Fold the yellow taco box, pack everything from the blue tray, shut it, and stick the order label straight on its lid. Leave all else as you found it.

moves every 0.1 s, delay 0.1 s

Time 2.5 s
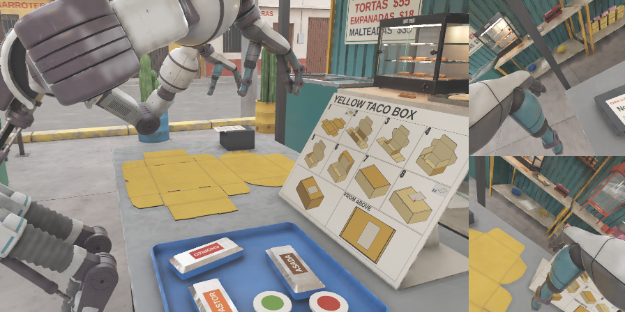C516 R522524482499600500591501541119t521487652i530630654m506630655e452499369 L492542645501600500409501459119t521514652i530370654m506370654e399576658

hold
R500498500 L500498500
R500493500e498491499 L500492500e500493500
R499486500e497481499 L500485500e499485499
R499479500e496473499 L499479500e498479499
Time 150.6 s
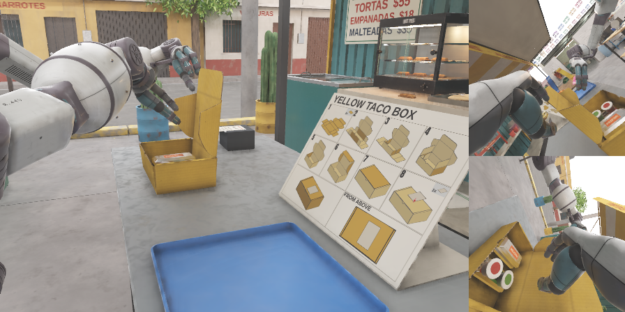C516 R455543502563569537465483592053t521521653i530595655m506595654e420528347 L466523564542570442487568572060t521482653i530402655m506401655e338537602

R493506519500502471500 L537508503
R495506522502502470500 L532506484i500498500e528493489
R498505526505502470500 L523504468e516500490
R502503529507501472500 L512501461e507506491
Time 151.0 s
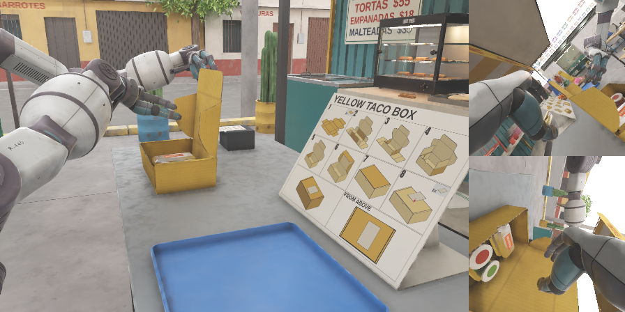C516 R454544511587535536463497593054t521521653i530595655m506595654e413545356 L481526562542568440491569572073t521489653i530396655m506395655e354534595

R509501532508501475500 L499495470
R515499531507501480500 L487490485
R511500520504500488500 L480492492
R504502508 L479496493
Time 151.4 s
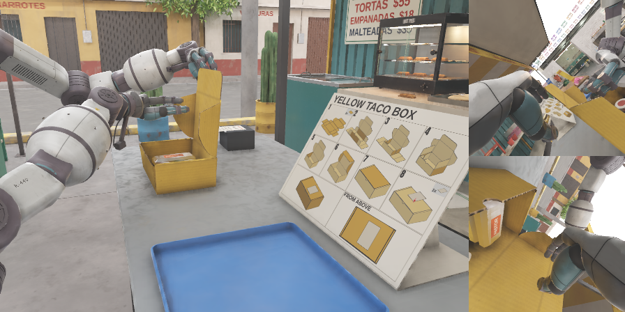C516 R459542524593502536464500593054t521521653i530595655m506595654e402562369 L479523552542569441490568572073t521489653i530395655m506395655e353537594

L478498491
L478498490
L478499490
L478499491e480504507
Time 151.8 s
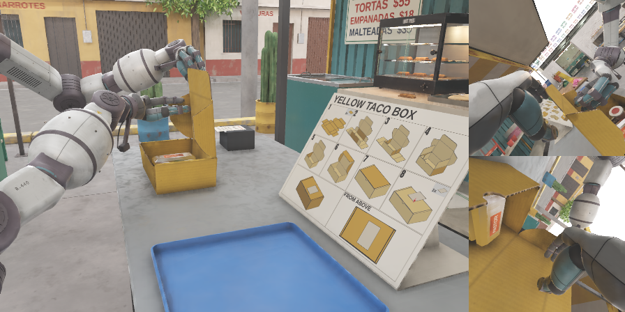C516 R459542524593500537463500593054t521521653i530595655m506595654e400564371 L469522548542569441490568572073t521489653i529395655m506395655e344540596

L478499492i501500500
L478499491
L478500491501500501500
L478502491503500502500
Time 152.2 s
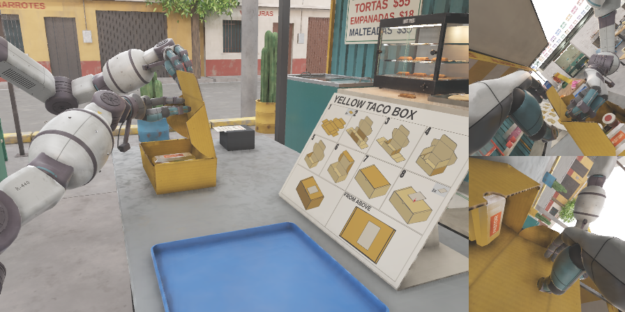C516 R459542525593500537463500593054t521521653i530595655m506595654e400564371 L459522544542569441490568572073t521489653i530396655m506395655e335542599

L479505492505499502500
L480509491506499502500
Rm500501501 L481513492507499503500i501499500
L483516493507499503500i502499500e483493509
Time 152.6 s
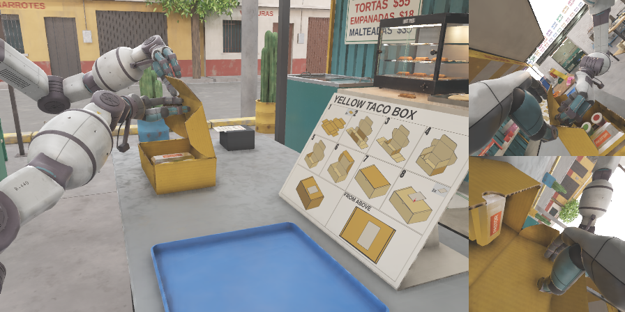C516 R459542524593499537463500593053t521521653i530595655m506594654e400564371 L451525541541575448485562577073t521489653i529396655m506395655e327542602

L487519495507499503500e486494508
R499500497 L491520496507500503500e490496505
R485505486499501502500 L495515497e495498502
R472509472499501504500m499501501 Le498499501
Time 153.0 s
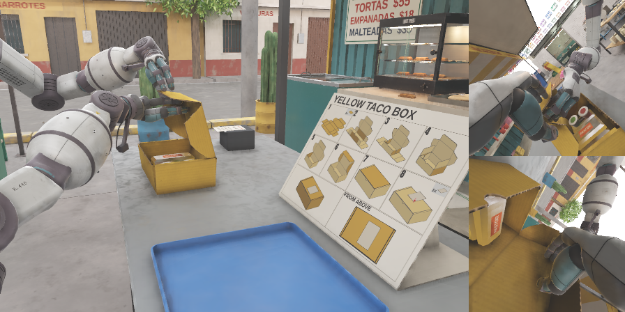C516 R458543523593500537463500593054t521521653i530595655m506595655e400564370 L446532540539581456481554582074t521489653i530394655m506395655e320539606

R474508459497500509500 L500503499501500500500
R485503451496501514500t500498500i500502500m500501500 Li501503500
R498500448498502518500i500503500m500502499 L501502500
R505499447500504521500i500502500m501501499 L502504500i501503500
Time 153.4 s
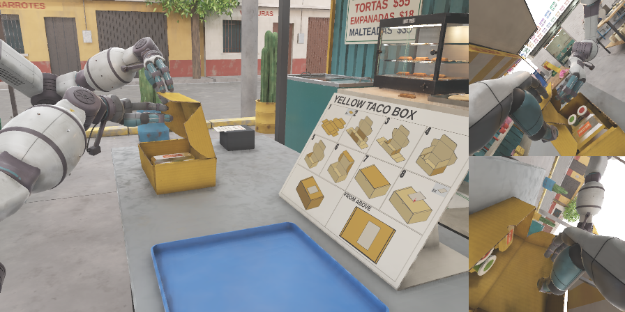C516 R448546505592516536464498593056t521520653i530596655m505596655e395558354 L445533539540581456481554582074t521489653i530394654m506395655e320539606

R510496447501505522500t500497500i500503500m500503500 L502505500
R512495447502506523500t500498500i500501500m500501500 L501505500i500503500
R513494447502507523500t500496500i500504500m500504500 L501505501i500504500
R514494447502507523500t500499500i500501500m500501500 L502505501
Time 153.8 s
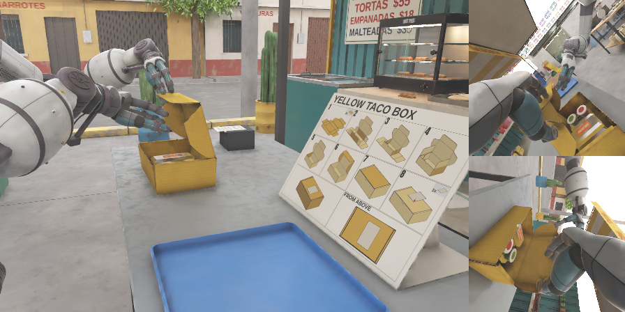C516 R452546481584545530474486596061t521517653i530598655m506599655e396539332 L446534539539581456482554582074t521489653i531394654m506395655e320540605

R514495448502506524500t500496500i500504500m500504500 L502509501503500496500
R516495450503506524500t500495500i500505500m500504500 L502512501504500492500
R522491459504507524500m500504500 L504513502504500493500i500505500
R530487469505507524500 L506512503
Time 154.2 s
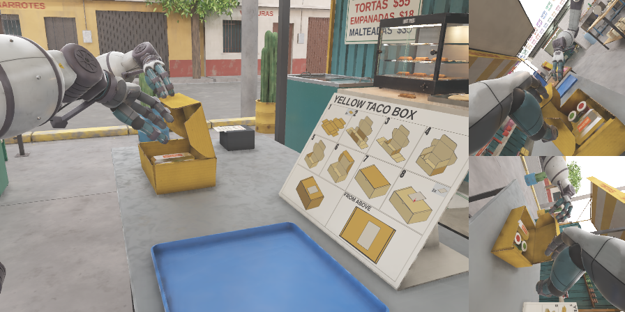C516 R457545459566571525490476596070t521513653i530603655m506603655e393511313 L446537540545579458486553584074t521489653i531395654m506394654e318541605

R539483487507506522500 L509512503501500499500i499504500m500501500
R547480506509505520500 L511512503501500500500
R550479518510505518500 L509511502i499500500m500503500
R549478522510505517500 Li500497500m501505500
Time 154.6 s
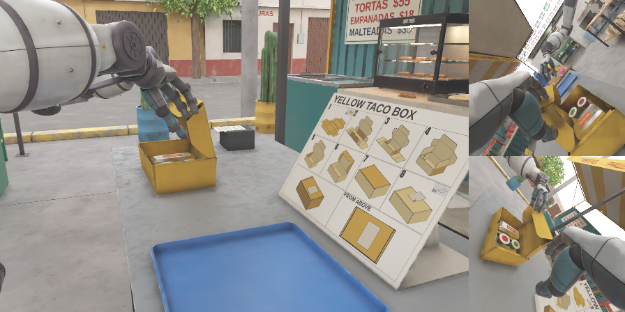C516 R473538456543586529508464593073t521511653i530605655m506604654e398501313 L449540541548578459487553584074t521489653i530399654m505391654e318544603

R543481527509504516500 L503502500502500499500m501506500
R535486533509504514500 L501498500503500496500m501507500
R517500540506503510500 L500496499504499494500i500499500
R497513545503502504500 L500495499504499493500m500506500
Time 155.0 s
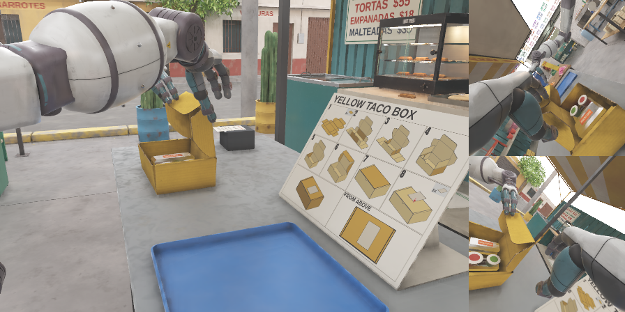C516 R490531469524589539523456587073t521511653i530605655m506604654e413513329 L450540541551577460490551585074t521489653i530396654m506394654e319544602

R486518541e511520524 L500497500503500495500
R485517533500501499500e507516519
R490511520 Lm500503500
R495505508
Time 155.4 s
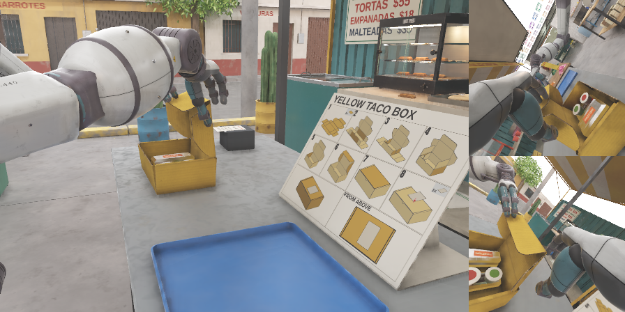C516 R485538486522589540525456586073t521511653i530605655m506604655e419522341 L450538540555575463493549587073t521489653i530395654m506397654e317545603

hold
R500500500 L501501500
Li500500501m500501501
hold
R499500502 L502501499
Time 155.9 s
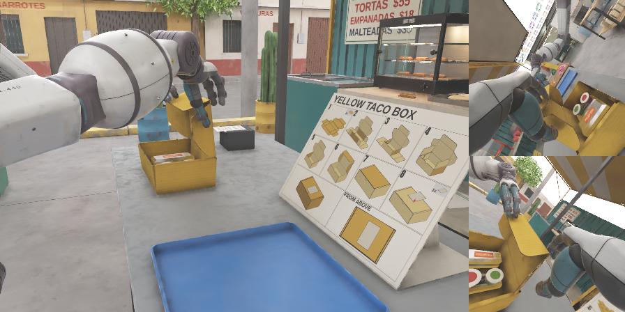C516 R484538487523589540525455586073t521511653i530605655m506604655e419523342 L450538540555575463493549587072t521489653i530395655m506397655e317544602

R496500509500500501500 L505500494499499503500m501500500
R493501515500499502500 L507499489498499506500i500500499m500499500
R492501518 L509499488498499507500
R491501518499499501500 L509499488498499506500
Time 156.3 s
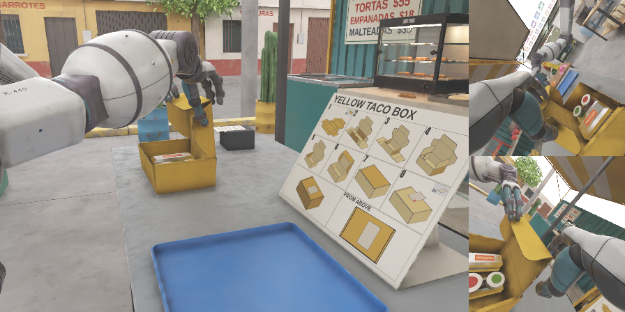C516 R482538490521589540525456586073t521511653i530605655m506604655e420525345 L451538538552576462490550586072t521489653i530396655m506397655e320544602

R491500518499499501500 L508498488498499506500m500499499
R492500516 L507498489498499506500
R495501509500500501500
Rt501502501 L502501498
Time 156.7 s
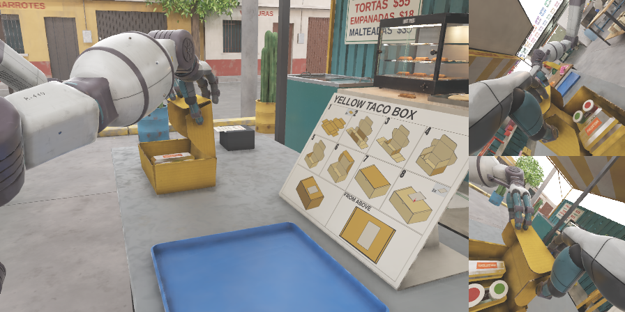C516 R479538498520590539524457587075t521509653i530605655m506604655e423527351 L454537533545580460484552584075t522490653i530395654m506395654e326544601

Rt501503501
Lt499498500m500501501
Rt502503500
Rt501501500i500498500m500499500 Lt499497500i500500501
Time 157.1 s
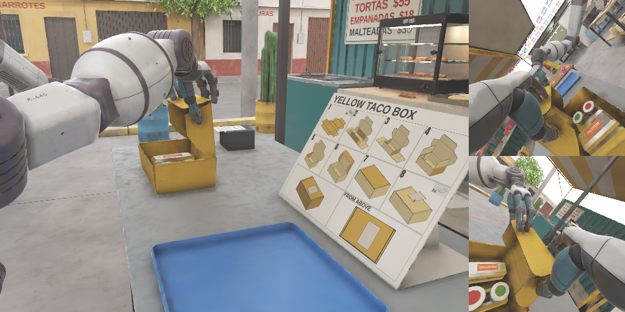C516 R478538498519590539525457587074t520510654i530605655m506604655e423528351 L454537532545580460484552584075t522490653i530395654m506395654e327544601

Rt501504500i500496500m500498500
R496502499501500497500t501508500i500494500m500497500 L497503498502500497500
R489504496503500491500t501507500i500496500 L490508495504500492500e481504502
R482506493505500487500i500496500m500498500 L484512492506500487500i500500499m499501500e472507502
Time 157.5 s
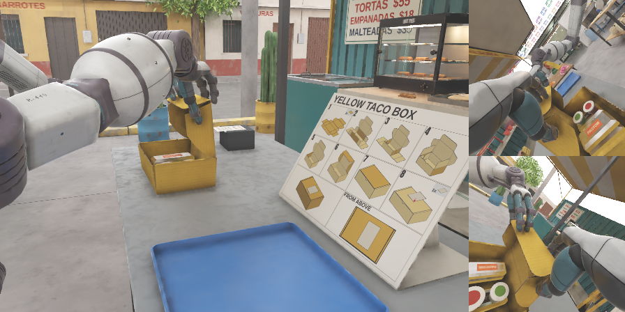C516 R478538498520590540524456587071t521512654i529603655m506603655e422528351 L454537532547579460485552584074t522489653i530395655m506395654e326544601

R480508491506499485500t499503500i501496500m500498500 L481513492507500485500
R481509492507499484500t499501500i501497500 L483515492507500485500
R482510493507500484500 L485516493506500485500
R483512493506500485500t499500500i501498500 L485517493506500485500m500501501
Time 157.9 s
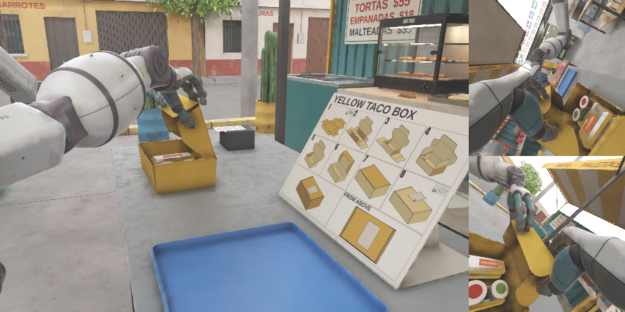C516 R471541495538580547514445582067t521514654i529602655m506600655e412534343 L447542529562571467495546589073t521488653i530395654m505395654e313548601

R483513493506499485500m500501500 L486518493507500486500
R483513493505499485500i500499500 L487519494507500486500
R485514493504499486500 L488520495507500485500
R486513494501498491500t500501500 L488520498507500485500t501499500
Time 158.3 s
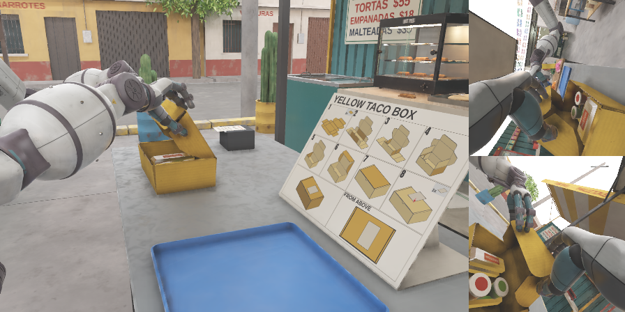C516 R464545493554565554500436577069t520512654i530602655m506601655e398543337 L441548527577558473504538592073t521488653i530395654m505394655e300553597

R488511494495496498500 L488520503506500486500m501502500
R491509494491495504500t501501500 L489519507506499487500
R493507492489494508500 L490518508506499488500m501504499
R495505490487493509500 L491517508505500489500t500500501
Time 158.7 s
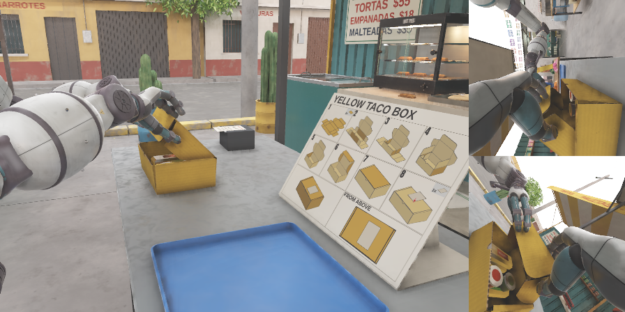C516 R459549490554565553493440580070t520512654i529603655m506601655e397539332 L436555528588542477511528595074t521488653i530395654m506393655e287559590

R496504489487493509500 L493516506505500490500t500501500m500505499
R496504490487494509500 L495515504505499491500
R496504492487494509500t501499500i501502500m500504500 L497513502504499491500
R500500500500500500500 L500500500500500500500
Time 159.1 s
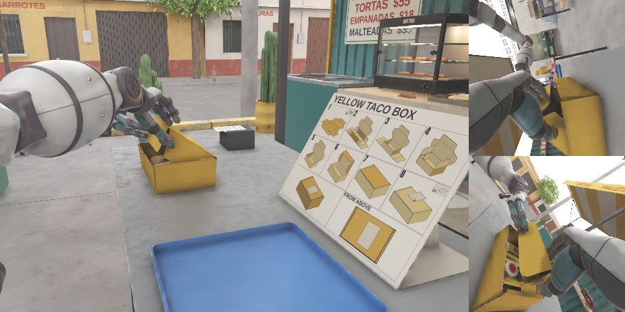C516 R456552485541580544492455589069t521513654i529604655m506601655e409518328 L433561530593529480515519597074t521488653i530395654m506394655e279564583

Lm500504499
Lm500504500
hold
hold
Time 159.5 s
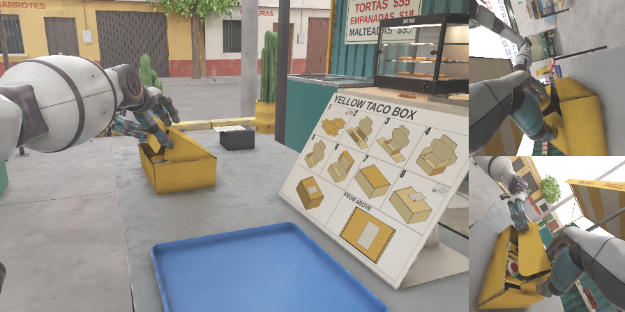C516 R456552485541580544492455589073t521512654i530605655m506605655e409518328 L433561530593529479515519597073t521489653i530395654m506396654e279564583

R500501501499499501500 L501502501m500502500
R500503499495497504500 L500505501502499497500
R499505496490495508500i500499500 L499509502503499494500m501502500
R497506496487494509500 L499509501502499495500
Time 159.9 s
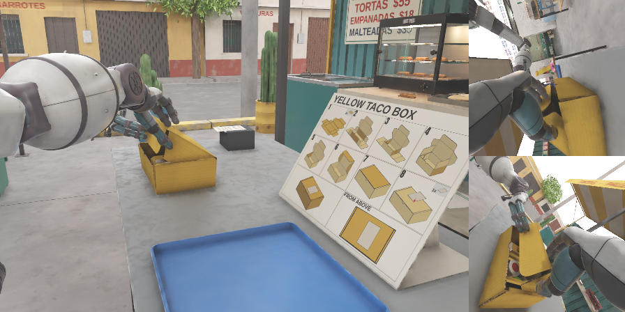C516 R456552485538582542492458590073t522512654i530606655m506605655e411515328 L433562530594527480516518597073t521489653i530395654m505396654e278564582

R495508497488494509500 L499508500
R493514496491495507500 L497506500
R491519495493497504500i500496500 L495503500
R491521496496498502500 L490495503m499501500
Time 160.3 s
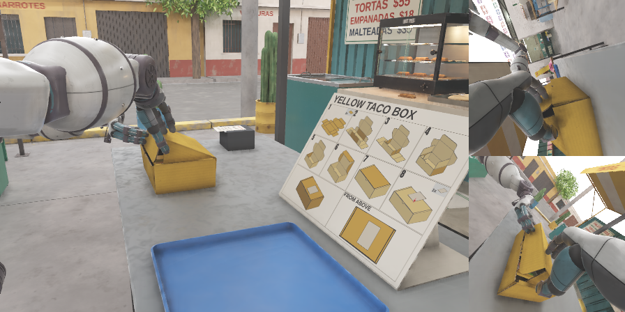C516 R453557483525592531488471595074t522512654i529607654m506605655e417510332 L431566530595524481516515598073t521489653i530395654m507397654e275567578

R493521497i501496500 L486488507m499498500
R495518498i501496500 L484485510
R496515499 L485484511m500498500
R498512499 L486483512
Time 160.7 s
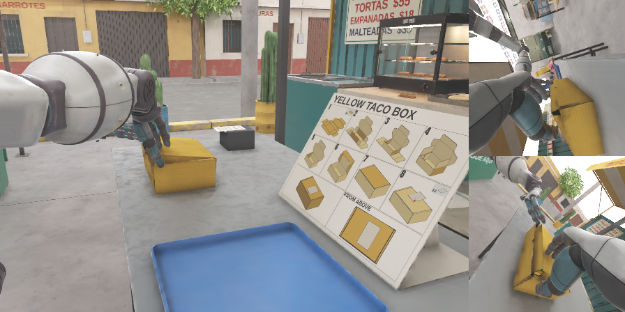C516 R450565481523593528487474596073t522512654i529605654m506605655e416513332 L426561533595524481515515598073t521489653i530395654m506396654e270564580

R500511499 L488482513e488487511
R500510500 L488483514e489487511
R499509500 L489484513500501499500e489489507
R499506500i501499501 L493490507e494494503
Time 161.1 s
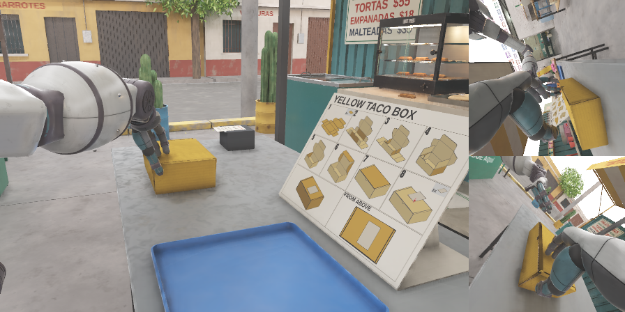C516 R449570481523593528487474596072t522512654i530603654m506605655e415515332 L420554539595524481515515598073t521489653i530395654m506396654e264558585

L498496502e498499500
Ri501500501
Ri501500500
R501499500 L503501503502500500500t500498500i500503500m500502500
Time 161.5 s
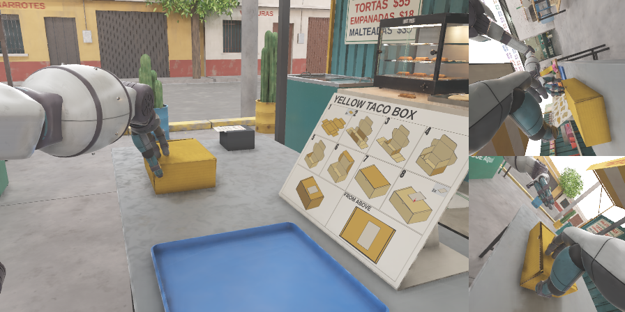C516 R449571481523593529487473596072t522512654i530604655m506605655e415515331 L418551540595523481516515598073t521489653i530395654m506396654e262556586

R504482497498499500500 L514502513513502501500t500497500m500501500
R508464493498498500500t500501500i500499500m500498500 L526503525524504502500t500491500i500506500m500503500
R518461484497496501500t500504500i500496500m500496500 L532503531529505503500t500498500i500503500
R527469475495494501500t500505500i499497500m500498500 L532505531530505504500t500496500i500504500m500505500
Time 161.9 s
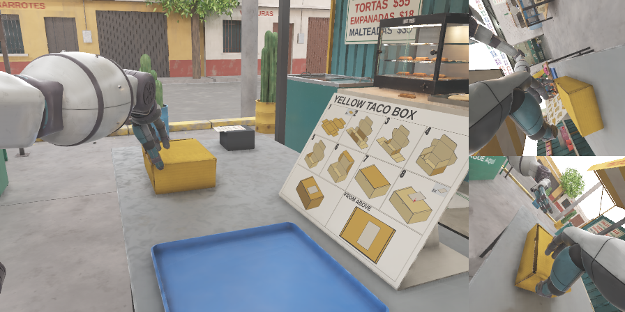C516 R451563479523593528486475596072t522512654i530604655m506605655e415511330 L424552546595527483519497598067t521485653i530398654m506397654e270551595

R531472471495493501500t500500499i499500500m500499500 L532504530531505504500t500498500i500503500m500505500
R532474469494492502500t500501500i500498500m500497500 L532503530531505504500t500497500i500502500m500501500
R532475469494492502500t500504500i500495500m500495500 L532503531530504504500t501487498i500509499m500503499
R530477472495493502500i500495500m500495500 L532504530530504504500t500499500i500502500m500503500
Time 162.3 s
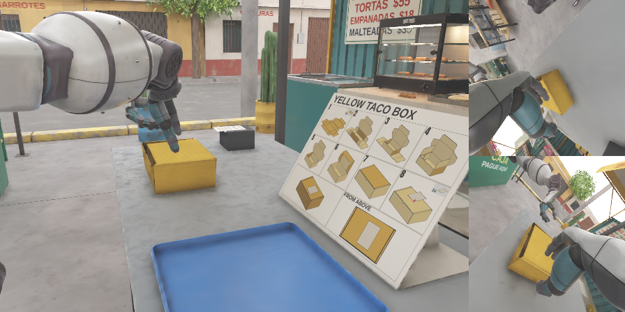C516 R463551467519596523476482595067t522514653i530601655m506602655e417502328 L438555559592537490528454584059t522481653i530402654m506402654e290539608

R519486483497496501500t500504500i500495500m500495500 L531504529530505503500t500498500i500504500m500505500
R507495494t500504500i500496500m500495500 L531504529530504503500t499499501i500503501m500504501
R501499499499500500500 L531505529530504504500m500505500
Ri500496500m500499500 L532505528530504504500i500504500m500505500
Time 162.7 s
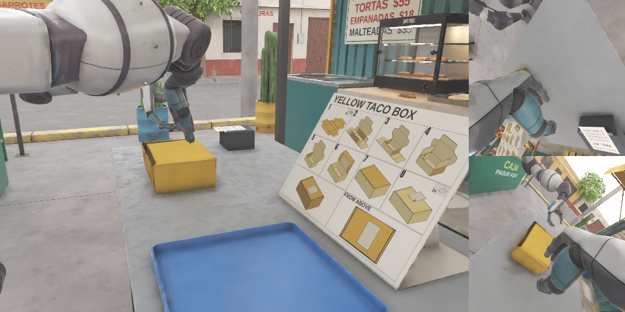C516 R471545459516597520470485594055t522519653i530595655m506595655e418500328 L452557573590543502535423553049t522477653i530408654m506406654e309534611

Rt500508499i500493499m500497499 L532506527530504503500t500496500i500505500m500505500
Rt499500500i500500499m500499500 L529505525528504503500t500496500m500505500
Rt499500500i500502500 L517503515518502502500i500502500m500501500
Rm500501500 L506501503t501488498i500507499m500504499
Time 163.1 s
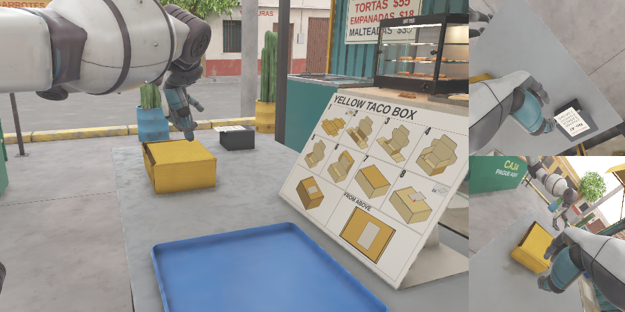C516 R471544459516597519470486594045t522525653i530589654m506592654e418500328 L466559587589543514541410513039t521472653i530413655m506412655e326530610

Rm500501500 Lt500499500i500501500m500501500
Lt500495499i500504499m500503499
Lt499505501i500497501m500500501
hold
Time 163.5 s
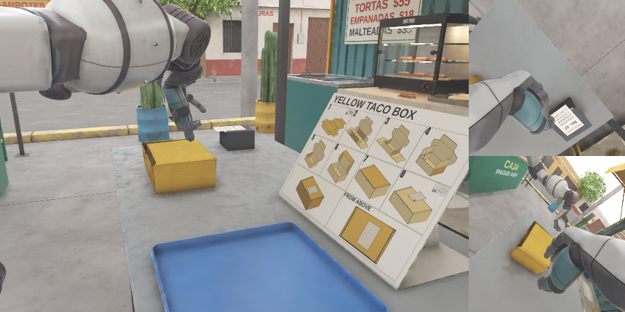C516 R471544459516597519470486594050t521523653i530593655m506593654e418500328 L468559588589542516542409507030t522466653i530417654m506415654e328530610

L500502499
Li500499500
hold
L500500499
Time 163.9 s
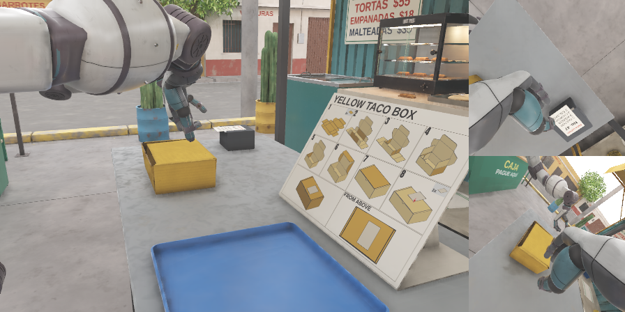C516 R471544459516597519470486594050t521523653i530593655m506593654e418500328 L468559587589542516542409508035t521470653i530415655m506414655e328530609

hold
hold
L507511502
L514521505
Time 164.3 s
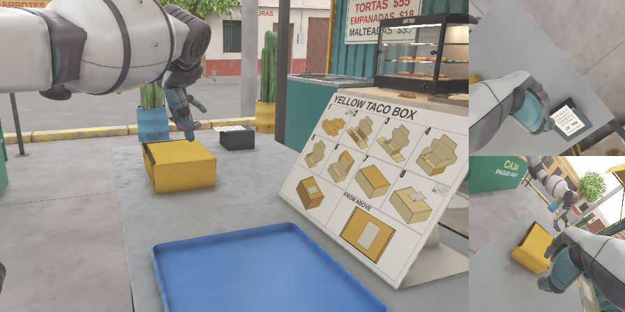C516 R471544459516597519470486594050t521523653i530593655m506593654e418500328 L468560587589542516542409508035t521470653i530415655m506415655e328530609

L517524505
L518522506
L520516506
L521510506
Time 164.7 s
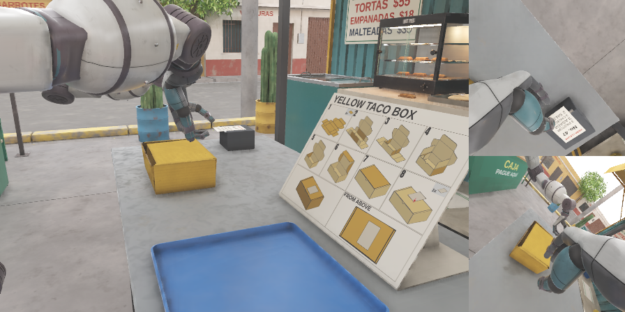C516 R471544459516597519470486594050t521523653i530593655m506593654e418500328 L476570590589543516542410508035t521470653i530415655m506415655e332534606

L519505506
L515503505
L508501503
hold
